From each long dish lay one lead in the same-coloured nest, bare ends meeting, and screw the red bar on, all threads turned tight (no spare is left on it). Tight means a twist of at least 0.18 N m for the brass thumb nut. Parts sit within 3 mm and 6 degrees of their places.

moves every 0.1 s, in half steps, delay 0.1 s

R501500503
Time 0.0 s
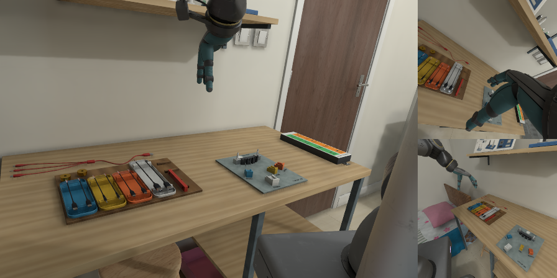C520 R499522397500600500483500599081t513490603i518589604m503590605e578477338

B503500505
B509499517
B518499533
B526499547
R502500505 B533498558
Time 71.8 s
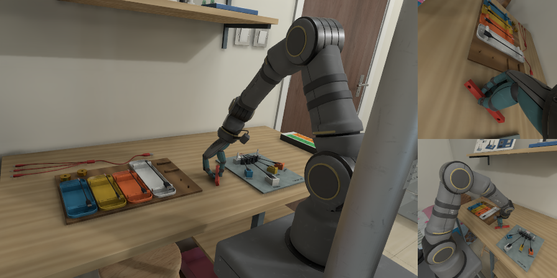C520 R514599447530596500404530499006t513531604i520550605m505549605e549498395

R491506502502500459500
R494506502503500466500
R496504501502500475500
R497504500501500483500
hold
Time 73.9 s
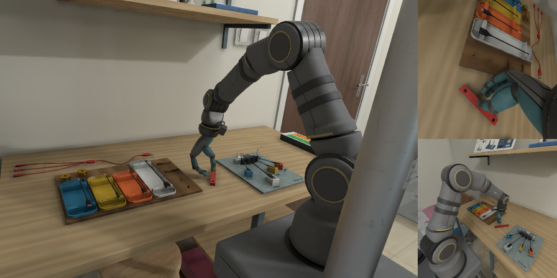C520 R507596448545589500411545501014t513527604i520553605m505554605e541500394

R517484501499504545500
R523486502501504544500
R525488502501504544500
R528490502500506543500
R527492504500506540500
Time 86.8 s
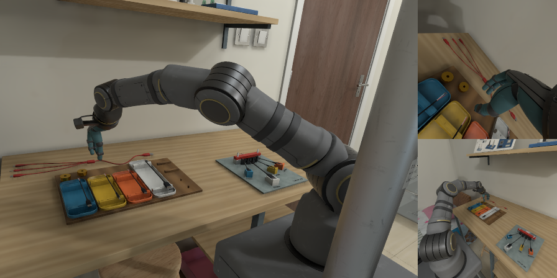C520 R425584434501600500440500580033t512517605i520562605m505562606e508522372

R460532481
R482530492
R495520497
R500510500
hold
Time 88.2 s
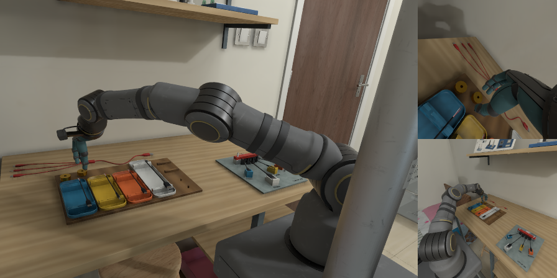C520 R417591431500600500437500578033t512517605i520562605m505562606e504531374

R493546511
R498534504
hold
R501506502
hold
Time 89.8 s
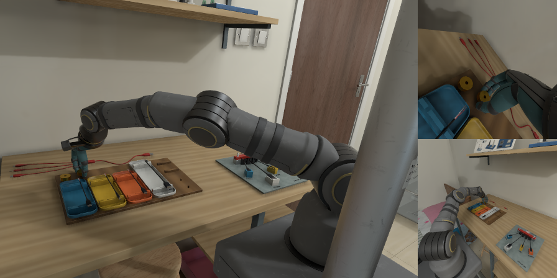C520 R416598433500600500432500574021t513522605i520556605m505555605e503536378

Rt501512497i499493498m500494498
hold
hold
R503496500
R503492500
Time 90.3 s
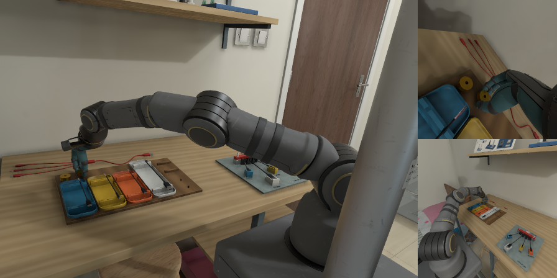C520 R416598433500600500432500574020t513523605i520555605m505555605e503536378

R501482502
R501470502
R501460502
R501454502
R501460502
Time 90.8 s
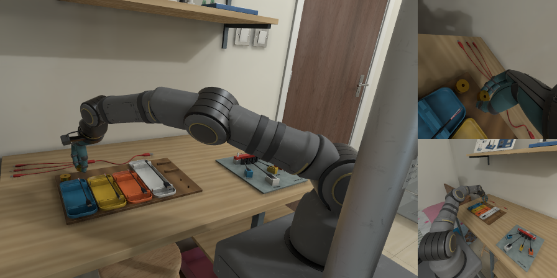C520 R416593433500600500432500573020t513523605i520555605m505555605e504534378

hold
hold
hold
hold
hold
R510478502500494500500
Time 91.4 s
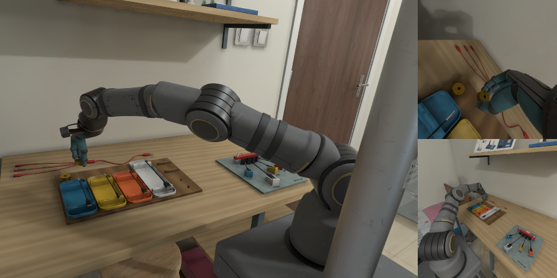C520 R416589433500600500432500573020t513523605i520555605m505555605e504533378

R522460510500486500500
R551456522500478500500e533430498
R581468536500472500500e548410507
R608484547499468498500e564402519
R624494552499466498500
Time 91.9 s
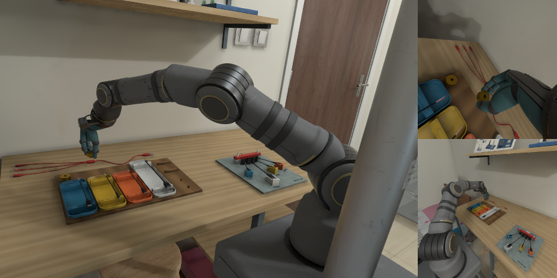C520 R425583436500600500424500565020t513523605i520555605m506555605e509523378

R633498554499464498500
R636498555500464500500
R637498556500464500500
R637498556500464500500
R637498559502462499500
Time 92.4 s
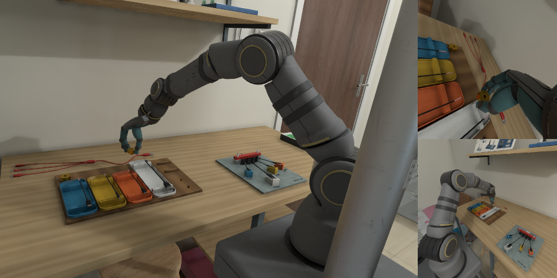C520 R454583448500600499409501542020t513523605i520555605m506555605e530504390

R637498559502462499500
R636498557500462500500
R637498559500464500500e557492536
R637498559500464500500
R636500560500464500500
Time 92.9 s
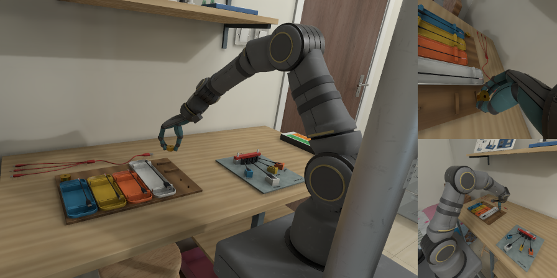C520 R479583458501600500402501521020t513523605i520555605m506555605e542501397

R637500559500464500500
R637500559500464500500
R637498559500464500500
R636498557500464500500
R636500557499464498500
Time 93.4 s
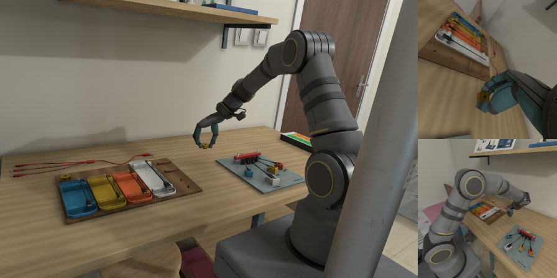C520 R506583470500600501400500495020t513523605i520555605m506555605e551503405

R636500557499464498500
R636500557499464498500
R634500559500466500500
R626500555500468500500
R617502550502470499500
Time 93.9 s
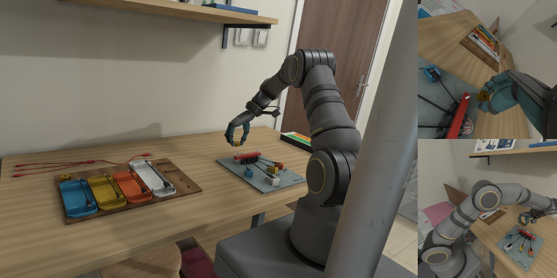C520 R534583481500600501404500471020t513523605i520555605m506555605e559511416

R599502542502474499500
R581506533502476499500
R556512523500482500500
R536518514500486500500
hold
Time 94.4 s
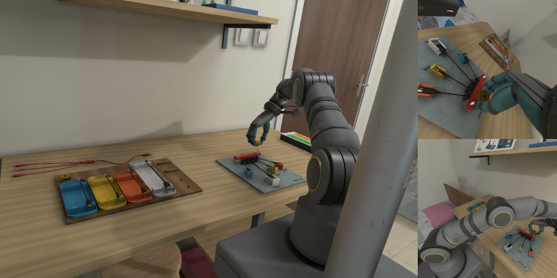C520 R552585489500600501411501454020t513523605i520555605m506555605e567526426

hold
hold
R500500500
hold
hold
R500500500
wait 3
R497502500
R497504500
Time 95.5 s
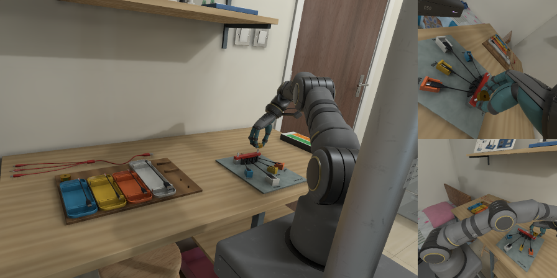C520 R553586489500600501412501453020t513523605i520555605m506555605e568527427

R497508500
R497512500
R500514500
R500514500
R500514500
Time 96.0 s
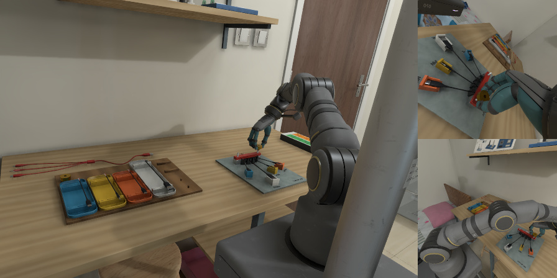C520 R553588489500600501412501453020t513523605i520555605m506555605e568528427

R500514500
R500510500
hold
R500498500
hold
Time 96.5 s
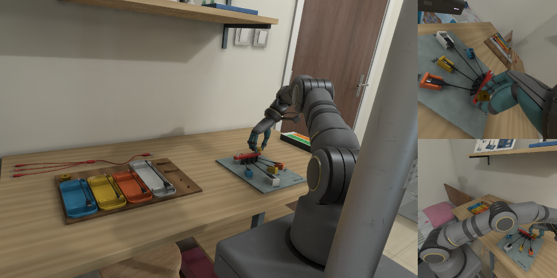C520 R553590489500600501412501453020t513523605i520555605m505555605e568529427

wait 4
R500500500499512498500
R500502500497526500500
R502502499498552501500
R500502500498576501500
R499500498500604500500
